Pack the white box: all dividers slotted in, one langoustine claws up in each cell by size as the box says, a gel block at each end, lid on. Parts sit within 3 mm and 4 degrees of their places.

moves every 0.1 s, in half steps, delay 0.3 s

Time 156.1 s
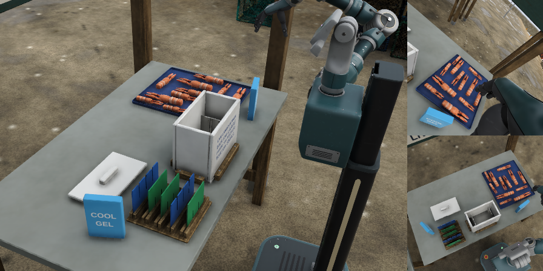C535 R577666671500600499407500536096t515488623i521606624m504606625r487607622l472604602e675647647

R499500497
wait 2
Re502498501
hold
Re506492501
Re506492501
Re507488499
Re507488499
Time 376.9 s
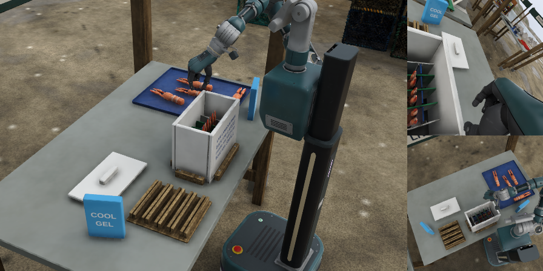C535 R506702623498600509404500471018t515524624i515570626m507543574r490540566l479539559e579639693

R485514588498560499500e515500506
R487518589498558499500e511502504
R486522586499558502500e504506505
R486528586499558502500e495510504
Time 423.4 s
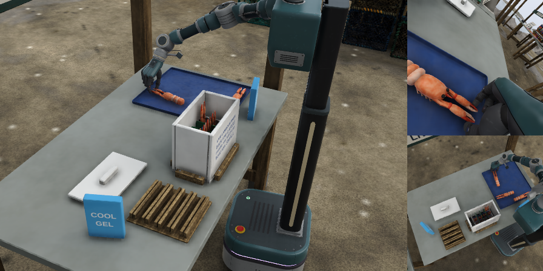C535 R455759709500600500441499419018t515524624i515570625m506544573r490540565l479539559e539671726

R517394486497500496500i501491498m500500497r500500497l501501497e519428552
R531376478496500495500m500500497r500500497e530416558
R546378466495500493500m500500497r500500497l500500498e540418555
R561382456495500493500m500500497r500501497l500500498e545422550
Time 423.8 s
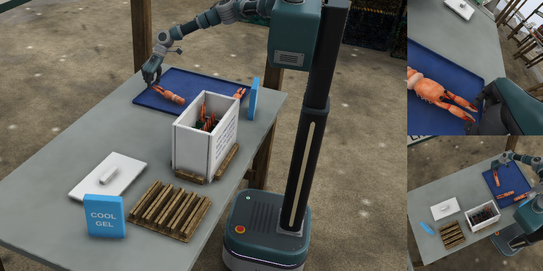C535 R457745707502600499441500419016t515525624i515569625m506544569r490540562l479540556e541663733

R569400449496498491500e546434541
R570422448495498493500m500500497r500501497l500501498e541448532
R561450452497500494500
R549472461
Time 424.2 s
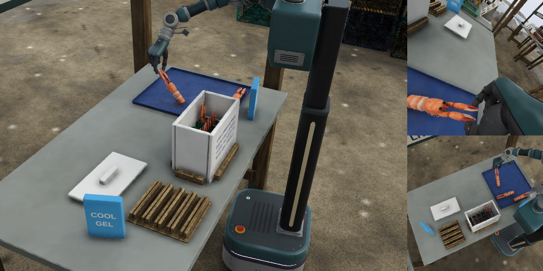C535 R469723699506600496441500419016t515525624i515569625m506544566r490541558l479540553e550646743

R536486472499500497500m500501499r500501499l500501499
R520492484
R513484489501500503500
R510470490505500507500
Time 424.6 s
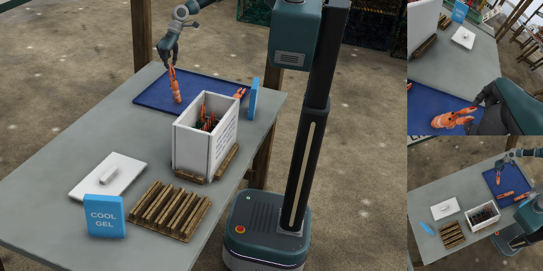C535 R478718693508600494441500419016t515525624i515569625m506544564r490541557l478541552e556641747

R519450483512500516500
R529436473520500525500
R537414459525498532500e539428513
R538386444527496538500
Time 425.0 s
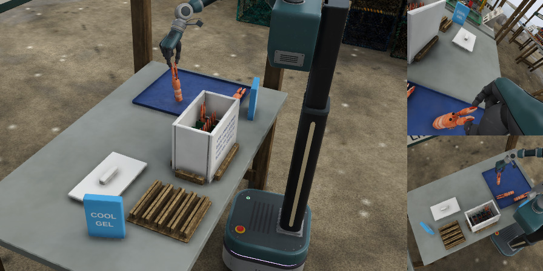C535 R480711690501600499441500419017t515525624i515569625m506545563r490542556l478541551e559637749

R525374434524496532500
R506388432514494517500
R492402429504492505500e469448474
R491406422498492499500e464444466
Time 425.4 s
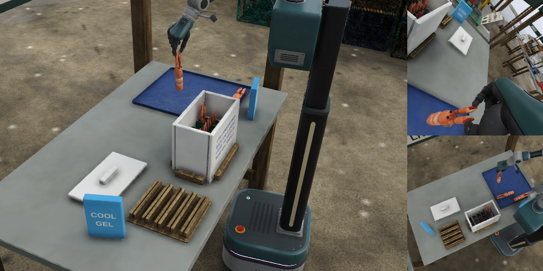C535 R486689680478596516443500418017t515525624i515569625m506545563r490542556l478541551e565623750

R503406412498490499500
R517412404500490500500
R532426398500490500500
R545442395500490500500e467446452
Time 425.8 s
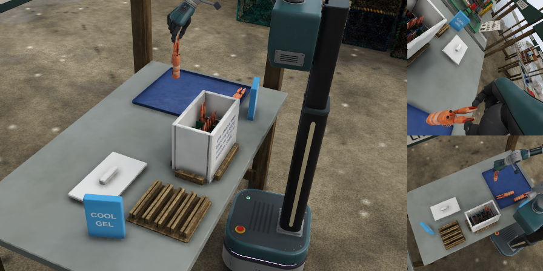C535 R484673667477596514447500415017t515525624i515569625m506545563r490542556l478541551e558612743

R557458394500492500500
R568470391500492500500
R574484392500492500500
R576492393500492500500e467450431
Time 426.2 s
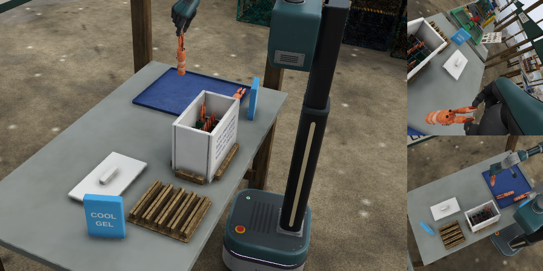C535 R492660646475596513453500412017t515525624i515569625m506545563r490542556l478541551e551601734

R571500393500494500500e464450420
R561504390500494500500e459454409
R544510392498494499500e454468401
R524512396e454480401
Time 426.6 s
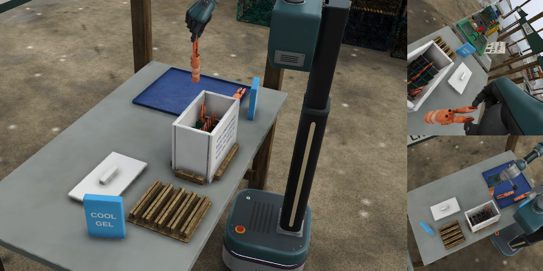C535 R506658625475596512457500410017t515525624i516569625m506545563r490542556l478541551e544590719

R507512410498498499500e460490411
R495510426e468500427
R493508448
R492506468
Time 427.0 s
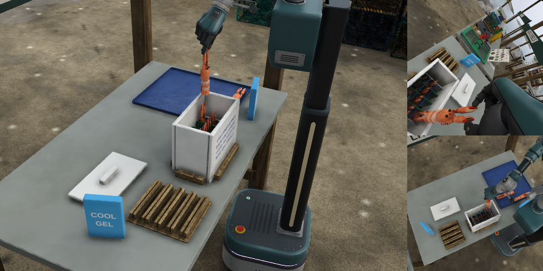C535 R512660604475596511460500408017t515525624i515569625m506545563r490542556l478541551e536585700

R496502486
R500500496
hold
hold
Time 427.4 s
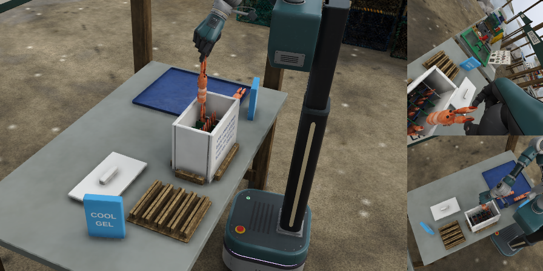C535 R510662597475596511460500408017t515525624i515569625m506545563r490542556l478541551e532585692

Rt499509498r499501499
hold
R501500498
hold
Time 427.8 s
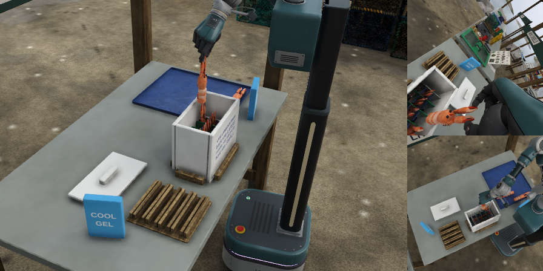C535 R510662597475596511460500408017t515525624i515569625m506545563r490542556l478541551e532585692

hold
hold
hold
hold
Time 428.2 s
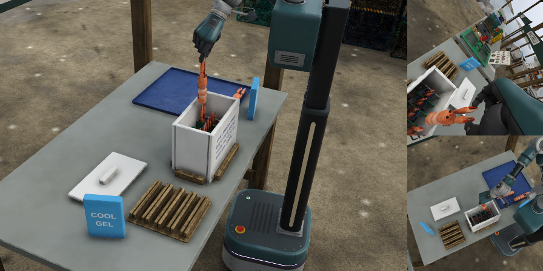C535 R510662597475596511460500408017t514525624i516569625m506545563r489543556l478542551e532586692

R501502498
hold
R499508497t502509498
R499514497
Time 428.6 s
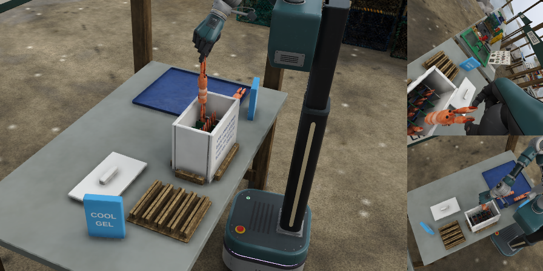C535 R510662597475596511460500408017t514525624i516569625m506545563r489543556l478542551e532586692

R497524496
R496532495
R496542495
R497552496
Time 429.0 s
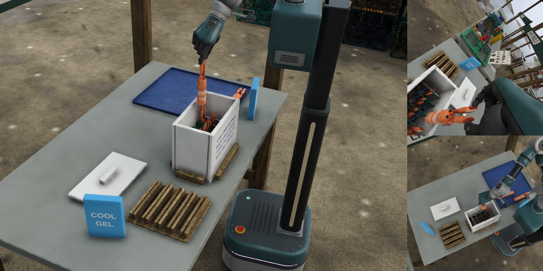C535 R509665597475596511460500408017t515525624i516569625m506545563r489543556l478542551e531587692

R499562497e475530484
R499568497
R501574498
R501578498
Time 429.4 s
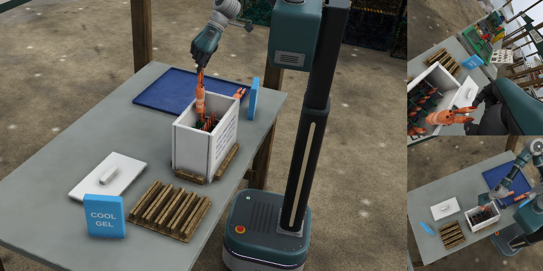C535 R508675597475596511460500408017t515525624i516569625m506545563r489543556l478542551e526592689

R501580498
R501580498e468564487
R501578498e471572491
R500572500e472590505
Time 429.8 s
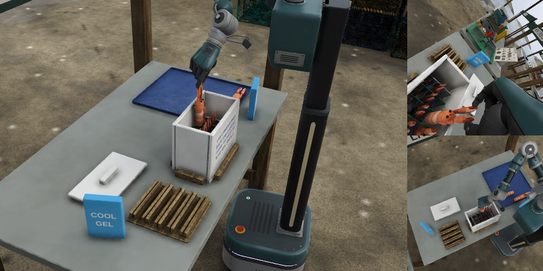C535 R508690597475596511460500408017t515525624i516569625m506545563r489543556l478542551e519603686

R500564500e477586508
R502558501500502500500t500509498e485570503
R503548499e489562508
R501538498e492562514
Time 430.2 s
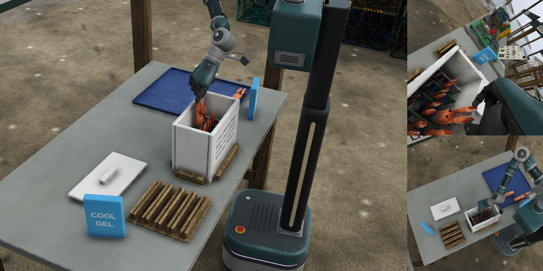C535 R508707597475596511460500408017t515525624i516569625m506545563r489543556l478542551e514619686

R501526498e496548511
R501520498
R501510498
R501504498
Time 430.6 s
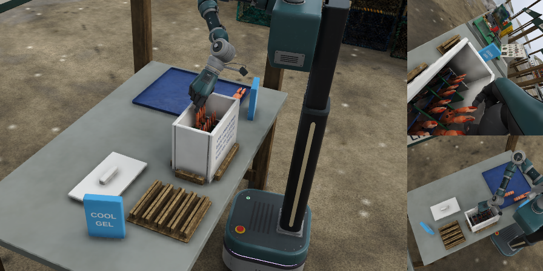C535 R508714597475596511460500408017t515525624i516569625m506545563r489543556l478542551e512631687

hold
hold
hold
Rt500504499i500495499
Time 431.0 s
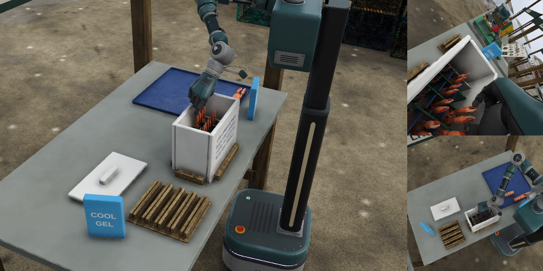C535 R508715597475596511460500408017t515525624i515569625m506545563r489543556l478542551e512633687

Rt499500500i500499500
Rt500499500i500501500
R502498497t500499500i500502500
R502492497
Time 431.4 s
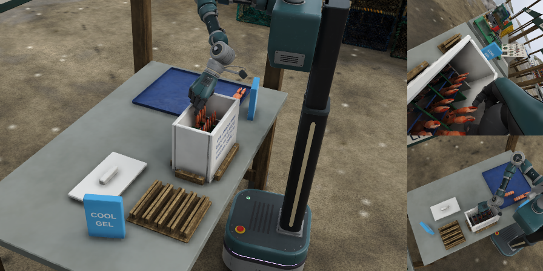C535 R508715597475596511460500408018t515524624i515569625m506545563r489543556l478542551e512633687

R502486497
R501482498
R501478498
R501480498m500500501r500500501l500500501
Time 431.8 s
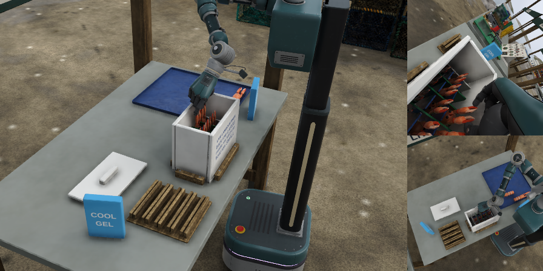C535 R508714596475596511460500408020t514523624i515571625m506545563r489543556l478542551e512632687

R503486499m500500502r500499501
R503492499t500499500m500499505r500499502l501499504
Ri500501500m500499507r500498506l500500503
Rm500499507r500499504l501498505
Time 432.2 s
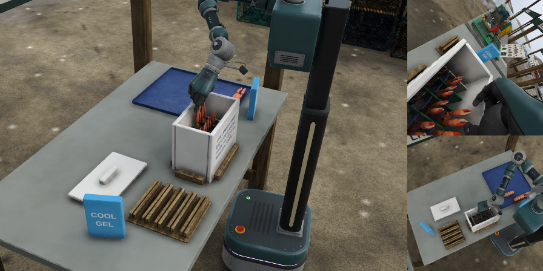C535 R508710596475596511460500408020t514523624i515571625m506545565r490542557l478541552e512629688

Rm500500505l500499503
Rr500500502
R501498498m500500502l501500502
R501492498r500500502l501500502
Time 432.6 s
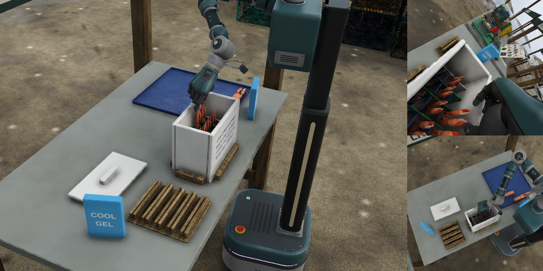C535 R508710596475596511460500408021t514522624i515572625m506543572r490541561l478540557e512629688

R503480499r500500502
R503466499r500500502e505466503
R503454499r500500502l500499501
R502458497
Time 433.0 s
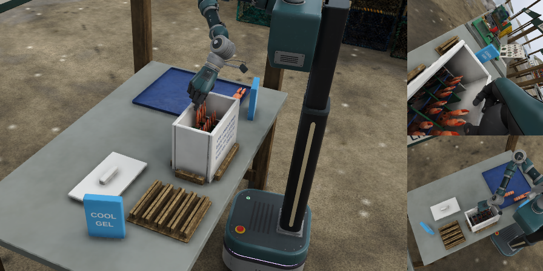C535 R508708596475596511460500408021t514522624i515572625m506543574r490541564l478540559e513627688

R504472497
R503486499
Rl501500500
hold
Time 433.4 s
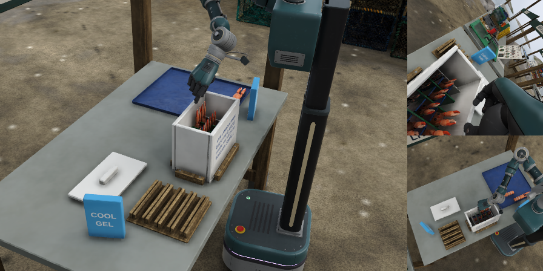C535 R508700596475596511460500408021t514522624i515572625m506543574r490540566l478539560e514620688

hold
B498503496
B492512484
B483524467
B474537450
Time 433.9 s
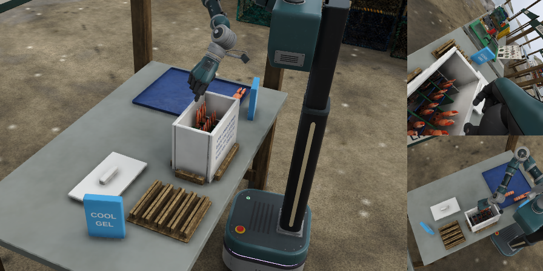C535 R508700596475596511460500408021t514522624i515572625m506543574r490540566l479539560e514620689

B468546438
B465552431
B464553429
B466551432
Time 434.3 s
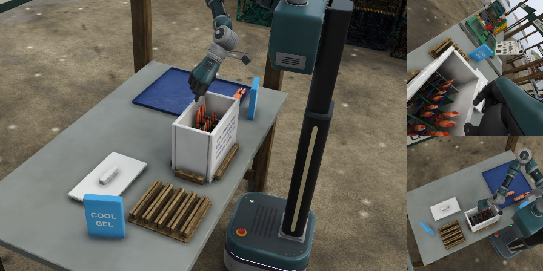C535 R510700594476596513451500413021t514522624i515572625m506543574r490540566l479539560e527620683

B471544441
B478534454
B486521471
B494508487
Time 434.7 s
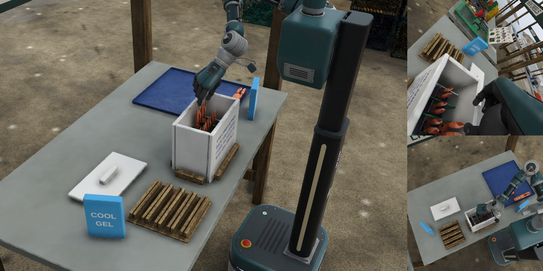C535 R513700587479596518435500424021t514522624i515572625m506543574r490540566l479539560e547620673

hold
hold
hold
hold
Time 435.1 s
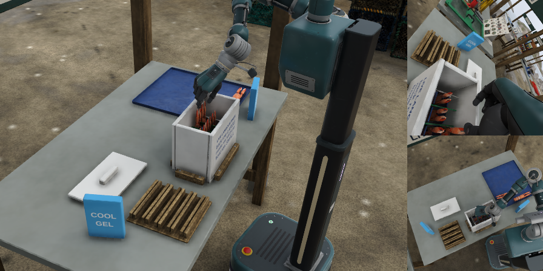C535 R513700585481596519429500429021t514522624i515572625m506543574r490540566l479539560e552620670

hold
R500500496
hold
hold
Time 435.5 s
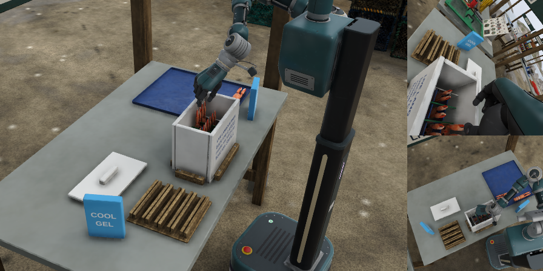C535 R513700586481596519430500429021t514522624i515572625m507543574r490540566l479539560e551620670

hold
hold
Re501534514
Re502566524
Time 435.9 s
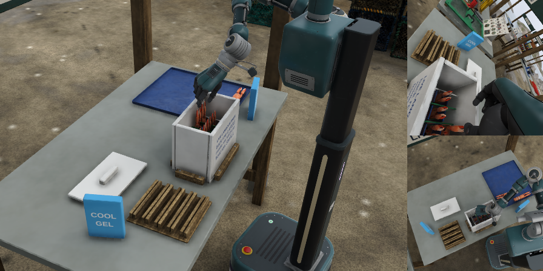C535 R513700586481596519430500429021t514522624i515572625m506543574r490540566l479539560e551620670

Re505584528
R500500500e506580522
Re507584516
R501500498e511584513
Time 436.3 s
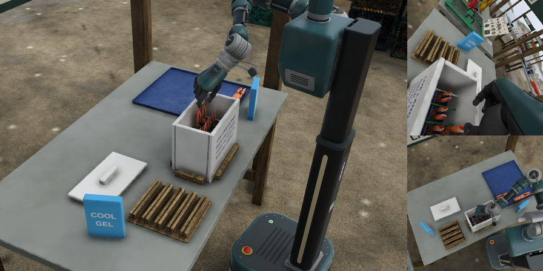C535 R513700585481596519430500429021t514522624i515572625m507543574r490540566l479539560e552630673

Re508560507
hold
hold
hold
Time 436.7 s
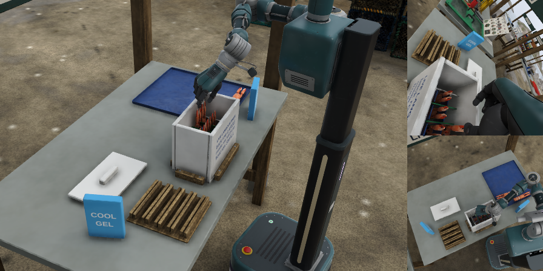C535 R513700586481596519429500429021t514522624i515572625m506543574r490540566l479539560e553645676

hold
R501500507500494500500t501499500i500501500
R500500521499484497500
R502500542497470496500
R502500558497456494500
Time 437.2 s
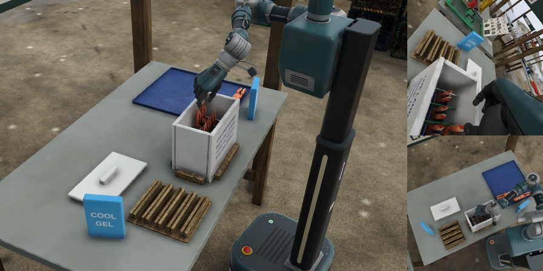C535 R513700585481596519430500429021t514522624i515572625m506543574r490540566l479539560e554645676

R502500570497448494500
R498498572495444493500
R498498572495444493500
R498498570498444492500
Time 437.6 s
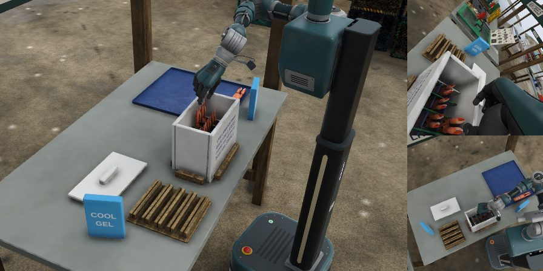C535 R513700595480597513448501414022t515521624i515573625m506543574r490540566l479539560e564641688

R498498570499444493500
R498498570500442491500
R499498571499440490500
R499500571500440491500e496522495
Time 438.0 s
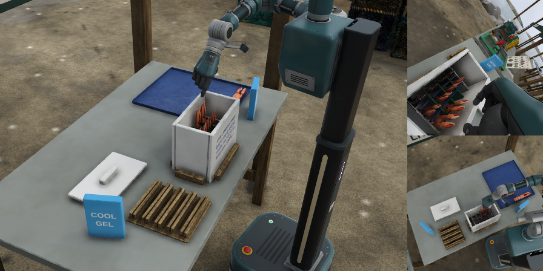C535 R512700612482598503488501401022t515521624i515573625m506543574r490540566l479539560e574640695

R499500571502440492500e487508490
R499500571504440493500e478500486
R499500571505442491500e474500481
R498498572507442492500e471496479
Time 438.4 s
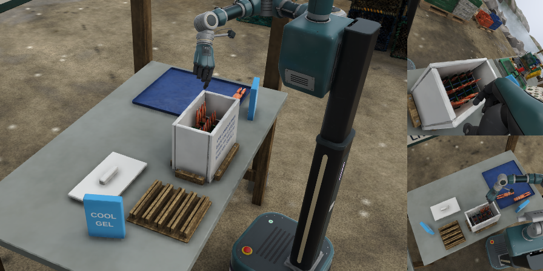C535 R512700626488599497528500404022t515521624i515573625m506543574r490540566l479539560e574645695

R498502570507442492500e468490475
R498510570508440493500
R499530568510442494500
R499562564510448494500
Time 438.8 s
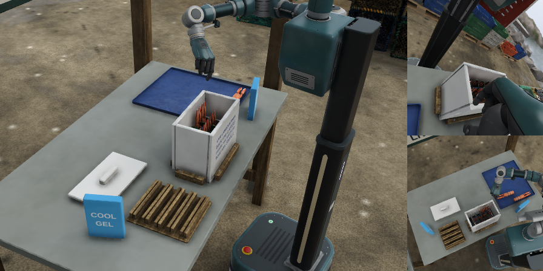C535 R512700640494600495559499419022t515521624i515573625m506543574r490540566l479539560e569645692

R499594543509464496500
R499614522505480498500e480550475
R500628504e482556474
R500628500
